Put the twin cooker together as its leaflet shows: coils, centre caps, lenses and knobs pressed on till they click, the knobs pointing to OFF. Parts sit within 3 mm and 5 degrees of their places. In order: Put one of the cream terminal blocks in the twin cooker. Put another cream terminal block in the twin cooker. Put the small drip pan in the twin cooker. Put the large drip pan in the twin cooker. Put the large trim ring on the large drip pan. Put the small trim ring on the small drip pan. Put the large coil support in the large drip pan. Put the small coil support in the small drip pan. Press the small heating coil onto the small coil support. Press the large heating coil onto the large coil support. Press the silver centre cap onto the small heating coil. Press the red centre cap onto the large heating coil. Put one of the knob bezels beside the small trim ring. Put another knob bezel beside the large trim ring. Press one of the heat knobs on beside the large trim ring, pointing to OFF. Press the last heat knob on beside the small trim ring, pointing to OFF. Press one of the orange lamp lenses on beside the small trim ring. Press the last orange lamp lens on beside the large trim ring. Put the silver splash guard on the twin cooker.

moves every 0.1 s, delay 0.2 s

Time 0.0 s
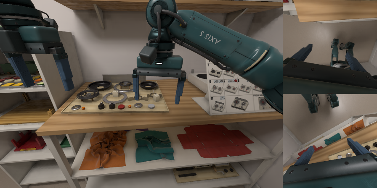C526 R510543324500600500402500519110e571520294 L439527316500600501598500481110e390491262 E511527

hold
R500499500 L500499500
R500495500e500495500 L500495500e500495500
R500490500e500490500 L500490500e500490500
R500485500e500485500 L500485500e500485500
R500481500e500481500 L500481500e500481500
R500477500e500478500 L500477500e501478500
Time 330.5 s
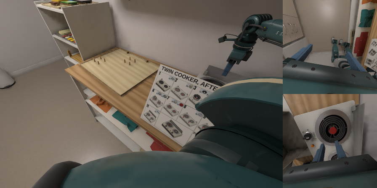C545 R601582366502600500563499577042e615527293 L394520251499600500582500557110e398484178 E466546

R482501495500500501540
R492501497500500501540
R498501499499500501540
R500500500499500500532
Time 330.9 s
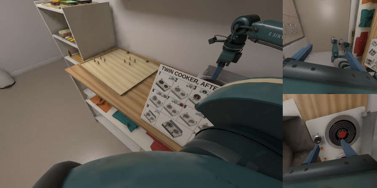C545 R592582364501600500563499577083e615527293 L394520251499600501582500557110e398484178 E466546

hold
hold
hold
hold
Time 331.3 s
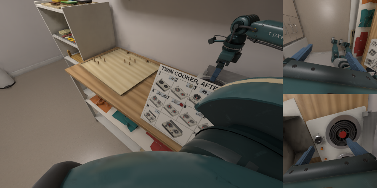C545 R592582364501600500563499577110e615527293 L394520251499600501582500557110e398484178 E466546

hold
hold
hold
hold
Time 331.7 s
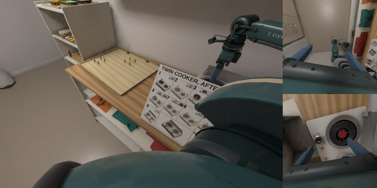C545 R592582364501600500563500577110e615527293 L394520251499600501582500557110e398484178 E466546

hold
hold
hold
hold
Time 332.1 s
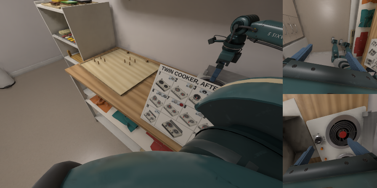C545 R592582364501600500563500577110e615527293 L394520251499600501582500557110e398484178 E466546

done
